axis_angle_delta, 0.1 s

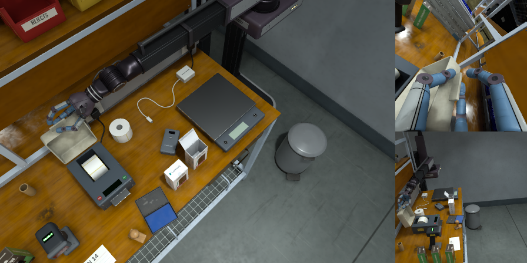R -10 -1024 229, -15 -94 -30, -95 5 32, 25, tips 0 -21 147, 18 10 147, -18 11 147. Camera 650 -1013 1090, -32 33 -89, 70 72 1

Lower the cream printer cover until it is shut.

position: 3.2 0.1 0.8; rotation: -0.04 0.96 0.26 11.4; gripper: 2.5; thumb: 0.0 0.1 0.0; index: 0.0 0.0 0.0; middle: 0.0 0.0 0.0
